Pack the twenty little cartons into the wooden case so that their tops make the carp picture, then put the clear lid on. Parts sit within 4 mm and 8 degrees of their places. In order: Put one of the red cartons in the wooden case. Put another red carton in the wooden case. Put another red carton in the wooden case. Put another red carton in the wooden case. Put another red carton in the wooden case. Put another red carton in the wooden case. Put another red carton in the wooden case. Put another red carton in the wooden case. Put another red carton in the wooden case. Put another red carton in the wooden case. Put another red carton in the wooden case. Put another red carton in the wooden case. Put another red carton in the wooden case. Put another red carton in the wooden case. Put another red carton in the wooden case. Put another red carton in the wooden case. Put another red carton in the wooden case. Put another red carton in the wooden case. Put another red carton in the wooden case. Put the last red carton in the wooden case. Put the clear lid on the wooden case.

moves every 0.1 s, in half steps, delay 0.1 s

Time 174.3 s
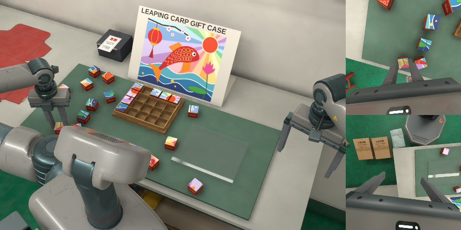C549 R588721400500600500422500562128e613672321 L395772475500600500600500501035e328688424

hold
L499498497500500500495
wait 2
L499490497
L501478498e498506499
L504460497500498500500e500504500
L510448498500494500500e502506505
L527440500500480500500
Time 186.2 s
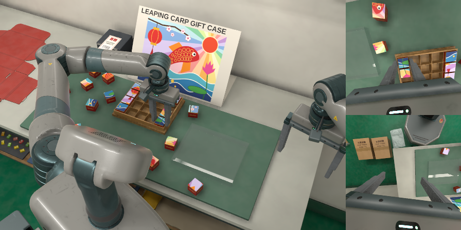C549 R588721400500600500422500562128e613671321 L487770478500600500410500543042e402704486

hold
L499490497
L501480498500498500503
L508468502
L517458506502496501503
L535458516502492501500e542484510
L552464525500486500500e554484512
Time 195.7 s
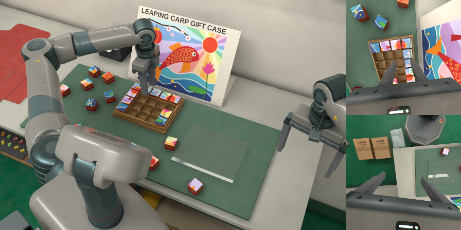C549 R588721400500600500422500562128e613671321 L477761508500600501541499591048e395698485

L557496350500494500505
L557498345498494499500
L557502345498494499497
L556506349497494501500
L552512356497494501500
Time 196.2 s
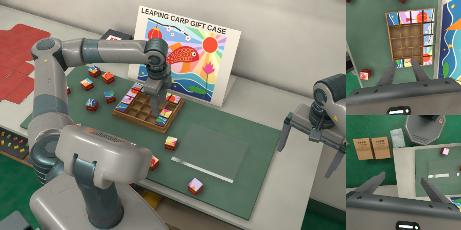C549 R588721400500600500422500562128e613671321 L488761479500600501537499593053e405700487

L545516374497494501500e581512513
L535518397
L524516427498496499500
L515512454
hold
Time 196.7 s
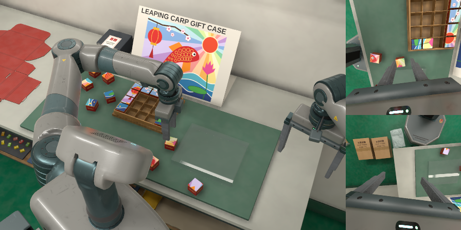C549 R588721400500600500422500562128e613671321 L496764458500600501534499594050e418702489

L504502488
hold
hold
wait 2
L498506499
L498514499
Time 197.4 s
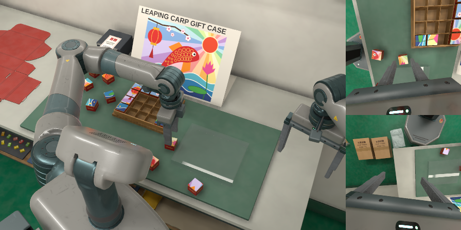C549 R588721400500600500422500562128e613671321 L497765456500600500534500594050e419702489

L498524499
L498532499500500500492
L498532499
L498526499
L499514497
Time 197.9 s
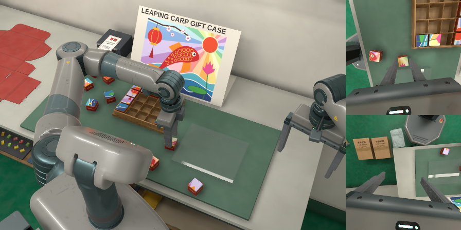C549 R588721400500600500422500562128e613671321 L497770456500600500534500594042e418705489

L499506497
hold
L499500497500500500490
hold
hold
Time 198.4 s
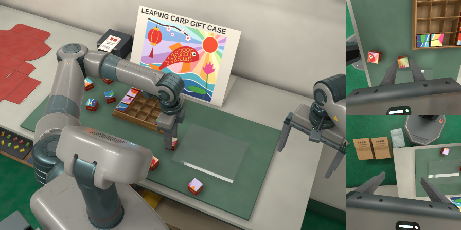C549 R588721400500600500422500562128e613671321 L496772456500600500534500594035e418706489

hold
hold
L499498497500500500495
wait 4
L498498499
hold
hold
L500490500500502500500
L498480504500506500500
L499464515500518500500
L499452529500536500500
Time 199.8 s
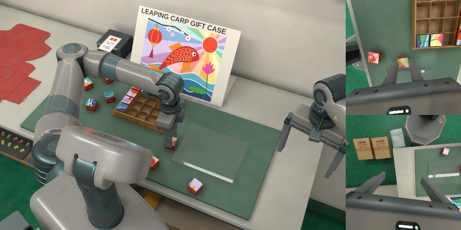C549 R588721400500600500422500562128e613671321 L496770457500600500536500593035e418705489

L499446549502560501500
L497446566502580501500
L499454580501596498500e476474499
L497466589500608500500e480476499
L496480595500614500500
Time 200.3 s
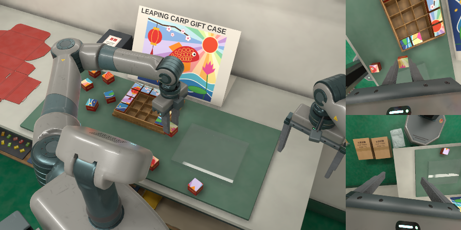C549 R588721400500600500422500562128e613671321 L496761468500600499574501567035e414699489

L497490597503616499500
L497496597503616499500
L498500596503616499500
L498504587503606499500
L498508573501590498500
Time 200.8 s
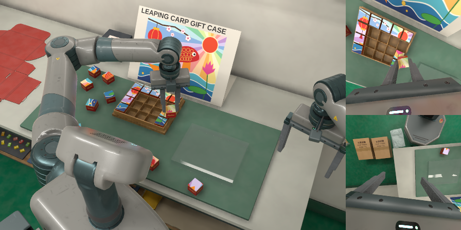C549 R588721400500600500422500562128e613671321 L496760488500600500600500496035e411699489

L498508555501568498500
L498506535502546501500
L499502520502526501500
hold
hold
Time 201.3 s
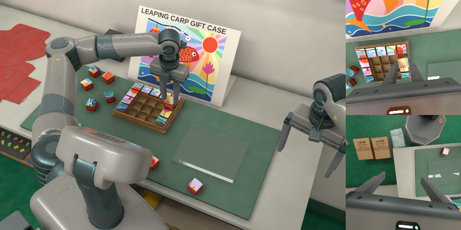C549 R588721400500600500422500562128e613671321 L496761497500600500591500458035e411700489

hold
L499498497
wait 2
L499504497
L499512497e500500500
L501526498
L501538498
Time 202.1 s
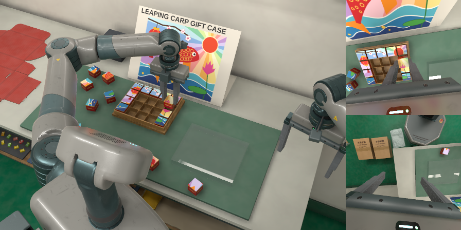C549 R588721400500600500422500562128e613671321 L496763497499600500590500457035e411700488

L501542498
L499538497501500498515
L499526497501500498507
hold
hold
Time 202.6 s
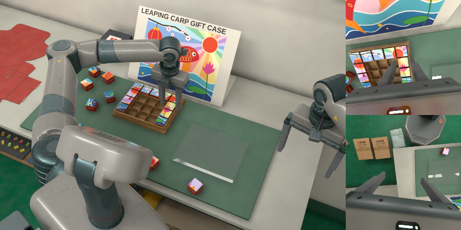C549 R588721400500600500422500562128e613671321 L496770497500600500590500457050e411703488

hold
hold
hold
hold
L499486497
L498474499500500500503
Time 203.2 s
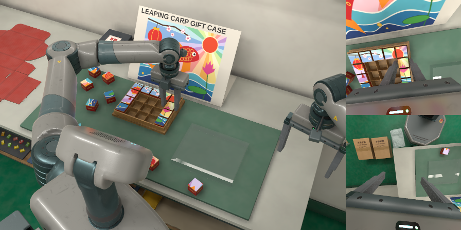C549 R588721400500600500422500562128e613671321 L496770497500600500590500457042e411703488

L490456502500492500500
L476444503500482500503
L452442509500462500500
L425450515500442500500
L393466524500418500500
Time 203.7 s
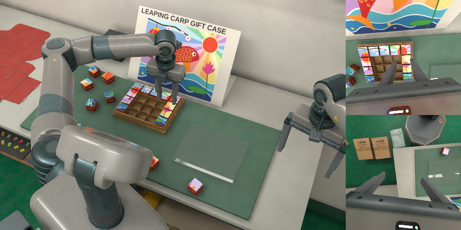C549 R588721400500600500422500562128e613671321 L490761499500600500596500473048e405699487

L368482529500398500500
L349492535500384500500e377488459
L341496537500376500505e375488451
L337498537497372501500e375486445
L335498536497370501497
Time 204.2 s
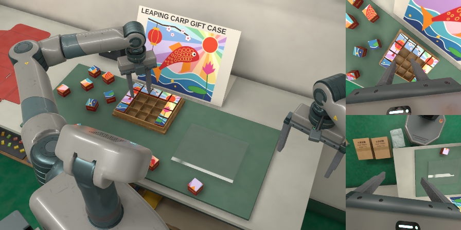C549 R588721400500600500422500562128e613671321 L462759506500600500588499547053e380697479

L335498536500370500500
L335496536500370500500
L335496536499370502500
L335496536499370502500
L337498537499370502500
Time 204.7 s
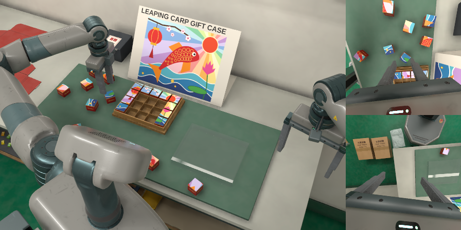C549 R588721400500600500422500562128e613671321 L429759514501600500519500598050e359694465

L337502537501372503500
L339508536502374501500e441492445
L347514534502382501500e451498452
L368520529502398501500
L393522524502416501500
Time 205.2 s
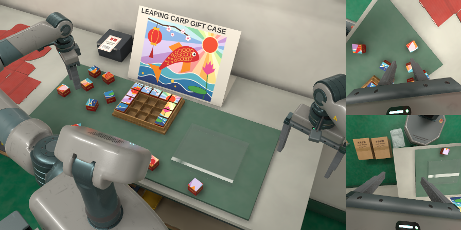C549 R588721400500600500422500562128e613671321 L399761522501600500440500580050e347693454

L425522515501442503500
L454518510502464501500
L476510503500482500500
L489504499500492500500
hold
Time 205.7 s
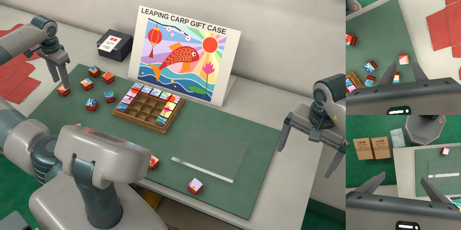C549 R588721400500600500422500562128e613671321 L389765524500600500420500561050e345692451

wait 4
L501496498
hold
hold
L501502498
L501510498
L500522496
L500532496500500500492
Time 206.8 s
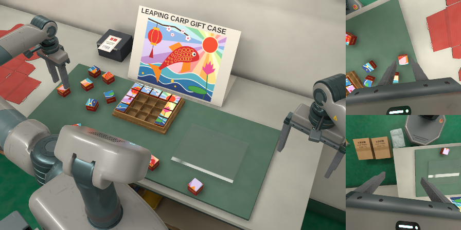C549 R588721400500600500422500562128e613671321 L389766524500600500420500560050e345692451

L499530497
L499524497
L499514497
hold
hold
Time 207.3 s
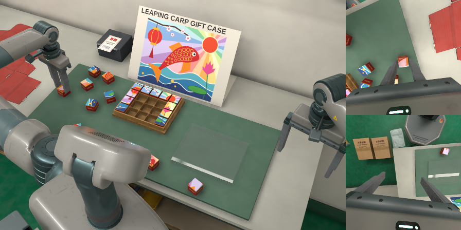C549 R588721400500600500422500562128e613671321 L389772524500600500420500560042e345692452

L501498498502500501490
hold
hold
hold
L499498497500500500495
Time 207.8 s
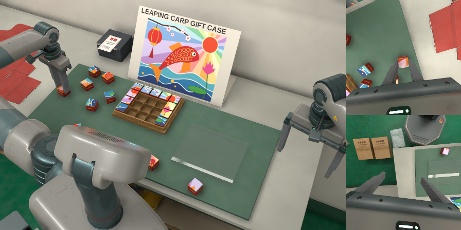C549 R588721400500600500422500562128e613671321 L389772524500600500420500560035e345692451

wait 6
L500488496500502500500
L505478496500506500500
L521460490500520500500
L539448486500538500500
L566440478500564500500
L590440470500588500500
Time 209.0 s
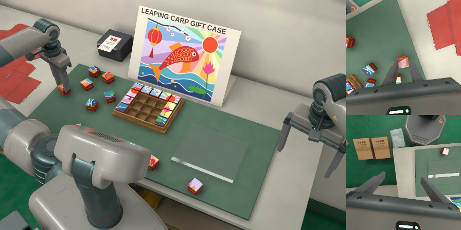C549 R588721400500600500422500562128e613671321 L392766523500600500428500570035e345692452

L611450463500610500500
L625464459500624500500
L631478455500632500500
L637488453500636500500
L637494452498638499500
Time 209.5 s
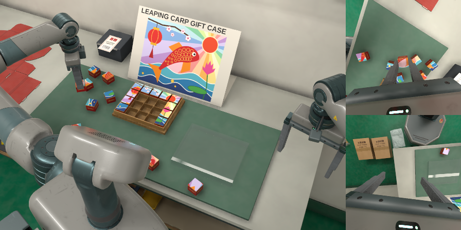C549 R588721400500600500422500562128e613671321 L415759516500600501498499600035e352693459

L637496452498638499500
L637498452498638499500
Re499502502 L637498452500638500500e582512563
L638498454500638500500
L638498454500638500500
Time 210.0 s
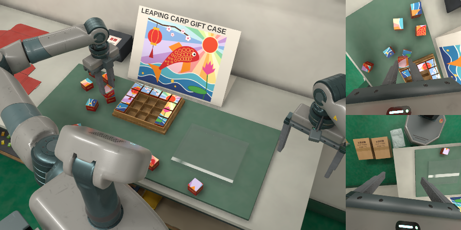C549 R588721400500600500422500562128e613671321 L442759507499600500580501560035e367696471

L634500454500634500500
L626506457499626497500
L608510461499608497500
L588512469499588497500
L561510478501562498500
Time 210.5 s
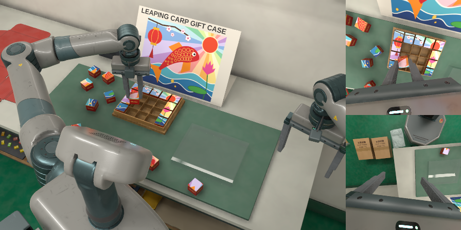C549 R588721400500600500422500562128e613671321 L466760499500600500598500479035e385698481

L537506485500540500500
L521504490
hold
hold
hold
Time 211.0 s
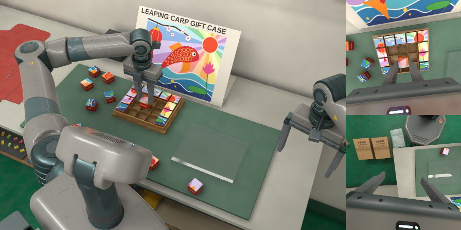C549 R588721400500600500422500562128e613671321 L473762497500600500590500457035e389699483

L499496497
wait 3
L499506497
L498516495
L498532495e500504500
L500542496
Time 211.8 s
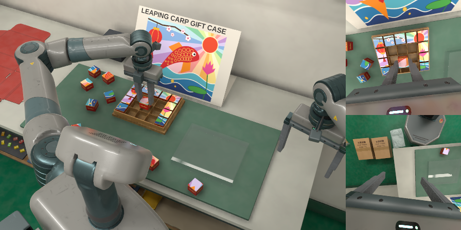C549 R588721400500600500422500562128e613671321 L473764497500600500590500457035e389699483

L499542497
L501534498501500498514
L499520497501500498507
hold
hold
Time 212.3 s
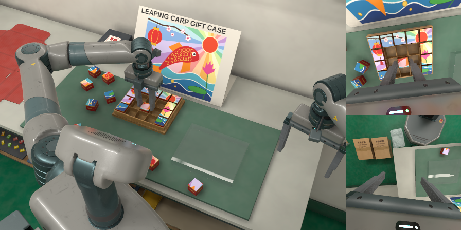C549 R588721400500600500422500562128e613671321 L473770497500600500590500457042e389701482

hold
hold
L501490498
L498478499502500501503
L493462505502494501500
L483452516500486500504
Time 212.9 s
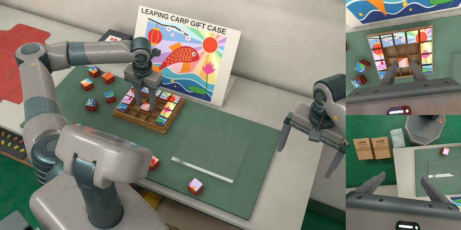C549 R588721400500600500422500562128e613671321 L472768497500600500591500458045e388700482

L466452536500470500500
L445460559500454500500
L421474583500434500500
L402484602500418500500
L388494617500406500500
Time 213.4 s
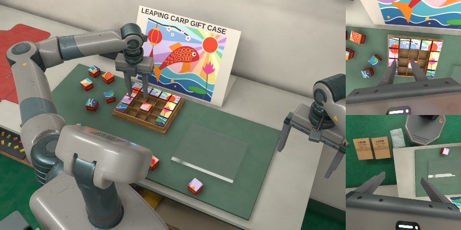C549 R588721400500600500422500562128e613671321 L461761509500600500599500490049e381698480

L381498625502402501504
L381504625502402501500
L386508621502406501500e488496496
L401512604502418501497
L420514585502434501500
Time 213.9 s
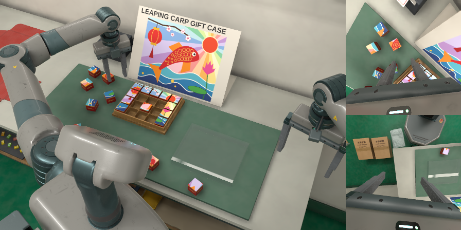C549 R588721400500600500422500562128e613671321 L439763534501600499586500552053e376697477

L444514557504454502500
L466510536504470502500
L482506518
hold
hold
